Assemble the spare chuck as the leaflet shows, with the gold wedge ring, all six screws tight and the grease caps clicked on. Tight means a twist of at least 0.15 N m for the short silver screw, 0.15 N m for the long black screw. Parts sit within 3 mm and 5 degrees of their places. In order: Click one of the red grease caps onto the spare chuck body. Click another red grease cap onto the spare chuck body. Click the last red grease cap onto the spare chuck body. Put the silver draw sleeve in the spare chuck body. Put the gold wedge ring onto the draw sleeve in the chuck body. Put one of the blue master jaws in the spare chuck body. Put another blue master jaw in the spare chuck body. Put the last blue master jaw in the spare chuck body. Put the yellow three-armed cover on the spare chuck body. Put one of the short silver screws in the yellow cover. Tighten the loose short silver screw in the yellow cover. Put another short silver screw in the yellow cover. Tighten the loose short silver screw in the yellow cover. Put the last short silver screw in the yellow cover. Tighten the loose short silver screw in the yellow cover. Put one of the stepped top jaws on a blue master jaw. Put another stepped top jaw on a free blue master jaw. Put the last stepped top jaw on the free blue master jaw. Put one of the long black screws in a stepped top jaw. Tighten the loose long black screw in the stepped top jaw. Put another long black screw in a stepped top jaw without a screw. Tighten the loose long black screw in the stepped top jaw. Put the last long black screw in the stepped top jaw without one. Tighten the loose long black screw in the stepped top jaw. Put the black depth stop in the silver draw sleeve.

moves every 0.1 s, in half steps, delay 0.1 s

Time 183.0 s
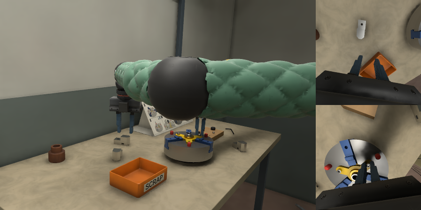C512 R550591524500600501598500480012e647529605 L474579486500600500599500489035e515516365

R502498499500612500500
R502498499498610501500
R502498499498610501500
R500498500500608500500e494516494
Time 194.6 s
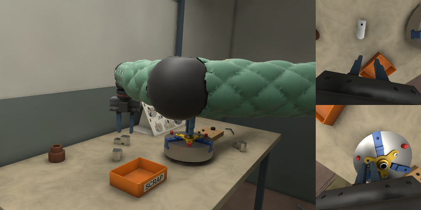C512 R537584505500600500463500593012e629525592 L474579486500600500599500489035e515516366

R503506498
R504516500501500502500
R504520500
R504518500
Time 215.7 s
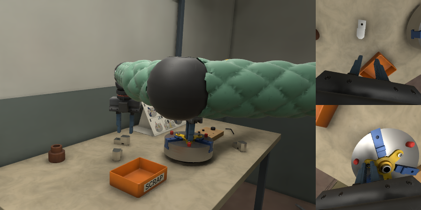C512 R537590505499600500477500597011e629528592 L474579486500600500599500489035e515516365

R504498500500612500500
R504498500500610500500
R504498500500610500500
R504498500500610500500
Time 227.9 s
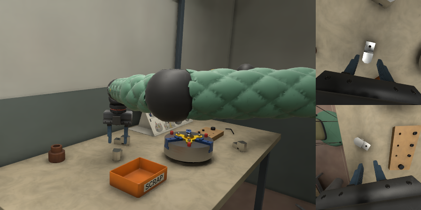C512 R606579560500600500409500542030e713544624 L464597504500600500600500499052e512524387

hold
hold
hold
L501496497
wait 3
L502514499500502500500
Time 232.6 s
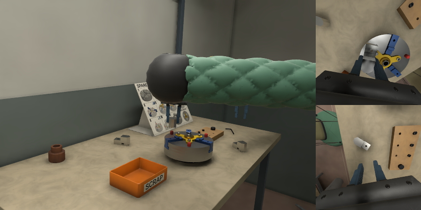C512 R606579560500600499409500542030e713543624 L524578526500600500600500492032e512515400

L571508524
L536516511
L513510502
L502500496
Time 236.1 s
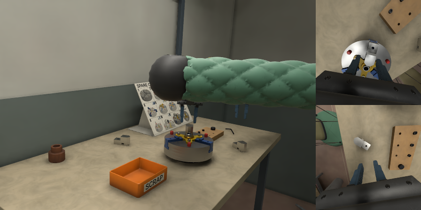C512 R606579560500600499409500542030e713543624 L537578533500600500600500495046e513517409

L397494517500442500500e502506515
L383504521500434500500e502512520
L378510521500432500500e503512530
L381512522501432502500e506514535
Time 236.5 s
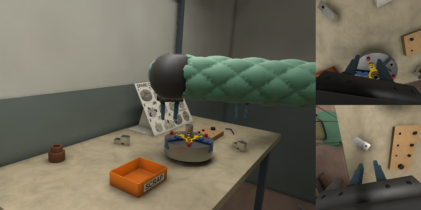C512 R606579560500600499409500542030e713543624 L517578537500600500594500533050e513516410

L378514521501432502500e508518542
L378518521501432502504e510518554
L383526521501432502500e513524559
L383534521501434502500e517530573
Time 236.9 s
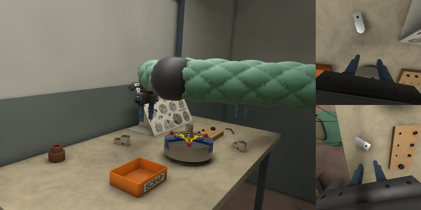C512 R606579560500600499409500542030e713543624 L488582543501600500561500579050e514518417

L399546516501444502500e518536577
L414550515502452503500
L450548505502470503500
L478536501501486502500
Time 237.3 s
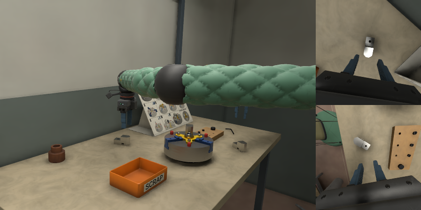C512 R606579560500600500409500542030e713542624 L467593546501600500526500597054e517523428

L495518499501496502503
L499504498
L501498497501500502495
hold
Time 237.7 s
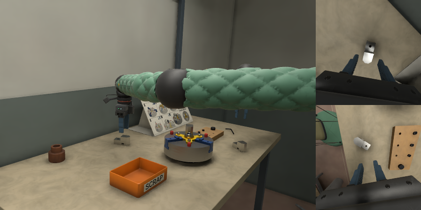C512 R606579560500600500409500542030e713542624 L465597546500600500523499597057e517526430

hold
hold
hold
L501512497
L501528497498502501500
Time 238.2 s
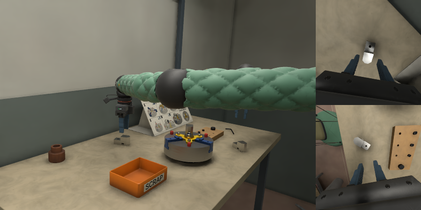C512 R606579560500600499409500542030e713542624 L465597547500600501523499597052e517526430

L503544498
L503548498
L501540497e513528532
L500518496e510514529
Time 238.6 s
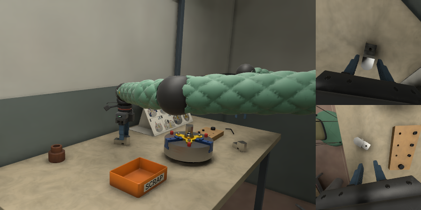C512 R606579560500600499409500542030e713542624 L465607547500600500523501597052e518531432

L502504496
hold
hold
L501498497500500500460
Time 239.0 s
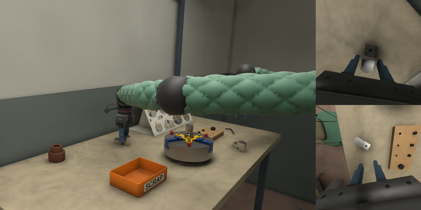C512 R606579560500600499409500542030e713543624 L466609547499600500523500597052e518531432

L501498497500500500460
L501498497500500500460
L501496497502500499467
L501494497
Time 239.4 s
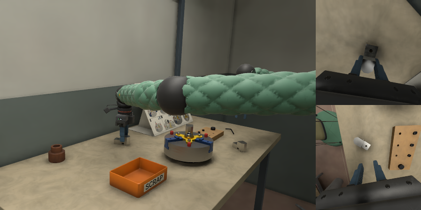C512 R606579560500600499409500542030e713543624 L465609547500600500523500597032e518531432

L501486497
L501472497
L501450497500500500500
L501436497
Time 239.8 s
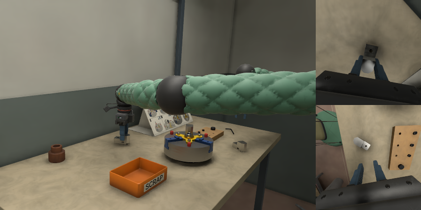C512 R606579560500600499409500542030e713543624 L465606547500600500523500597032e518531432

L502442496
L502460496
L501478497
hold
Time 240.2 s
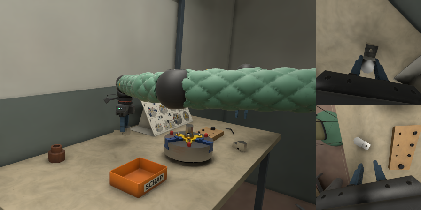C512 R606579560500600499409500542030e713543624 L466596547500600500523500597032e517526430

hold
hold
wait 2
L501492497
L501492497
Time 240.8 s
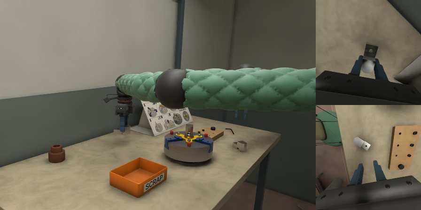C512 R606579560500600499409500542030e713543624 L465596547500600500523500597032e517526430

hold
hold
L513484490500496500500
L529472481500492500500e498494497
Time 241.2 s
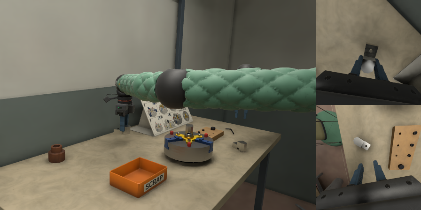C512 R606579560500600499409500542030e713543624 L466596547500600500523500597032e517526430

L554460465500484500500e490484466
L578456451500476500500e487484441
L595458441500470500500e486490434
L603456439502468499500e488488431
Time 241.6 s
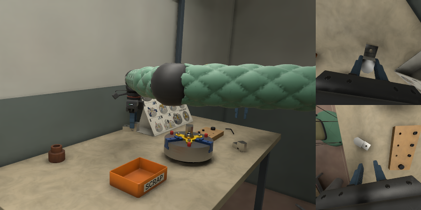C512 R606579560500600499409500542030e713543624 L479589539499600500509500600032e514522419

L609460436501466497500e490488439
L609462436499466498500e494490446
L608466436499466498500e496494445
L610470435499466498500e497496446
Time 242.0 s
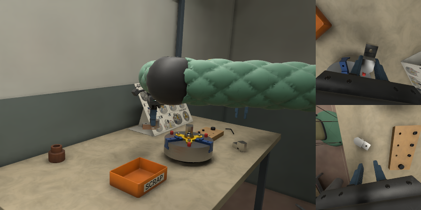C512 R606579560500600499409500542030e713543624 L499582528499600500487500599032e512517401

L605480438499468498500e500500459
L595490444499470498500e500502468
L565506461499478498500e501508481
L538516478500488500500e498512497
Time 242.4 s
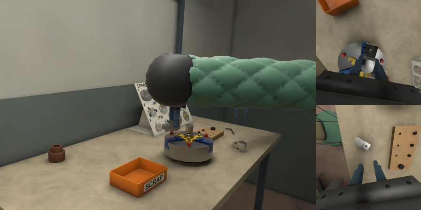C512 R606579560500600499409500542030e713543624 L523578514500600500462500593032e512516389

L516512491
hold
hold
L502494496
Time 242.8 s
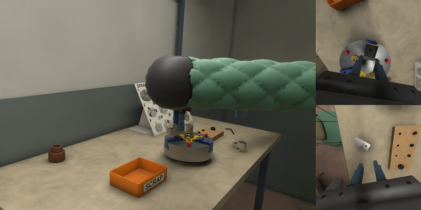C512 R606579560500600499409500542030e713543624 L526581512500600500459500591032e512517387

hold
hold
L502496499
hold
L502496499
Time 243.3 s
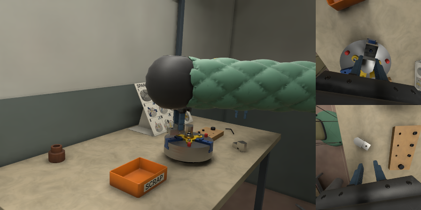C512 R606579560500600500409500542030e713543624 L526581512500600500459500591032e512517387

hold
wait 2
L498502497
L498512497
L498518497
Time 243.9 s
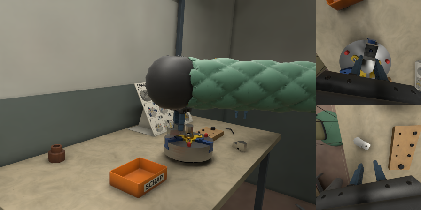C512 R606579560500600499409500542030e713543624 L526582512500600500459500591032e512517387

L501516497
L501512497
L501508497
hold
